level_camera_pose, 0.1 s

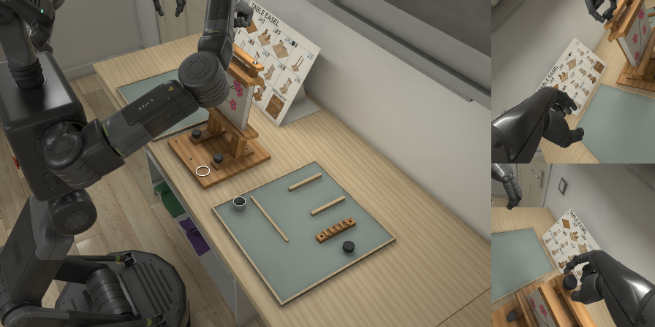R -48 653 1202, -14 99 -4, 44 10 89, 12, tips -3 28 124, 34 65 125, 7 45 70, -10 42 61, -22 41 57. L -257 696 1434, 0 100 0, -100 0 -3, 37, tips 15 -21 124, 21 -73 125, 4 -73 125, -12 -73 122, -27 -75 109. Base. Camera 1887, 0 70 71, 100 0 0
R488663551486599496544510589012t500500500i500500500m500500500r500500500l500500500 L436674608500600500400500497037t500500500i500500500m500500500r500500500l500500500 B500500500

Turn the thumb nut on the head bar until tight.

R488663551486599496544510589000t506511499i495489498m500500499 Li500501500
